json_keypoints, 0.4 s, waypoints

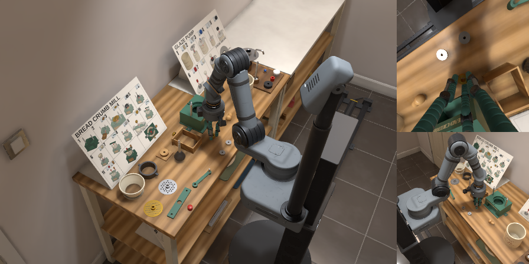R 432 -113 35, 0 -1 -100, -19 98 -1, 25. Base. Camera -157 994 1423, 35 -58 -74, -86 -52 0
{"arm": {"points": [432.0, -111.9, 154.9, 436.0, -135.3, 35.2, 427.7, -91.5, 34.6]}, "base": [0.0, 0.0, 0.000]}

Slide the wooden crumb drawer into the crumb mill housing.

{"arm": {"points": [431.5, -110.3, 145.8, 434.9, -128.7, 25.9, 428.4, -94.2, 25.6]}, "base": [0.0, 0.2, -0.001]}
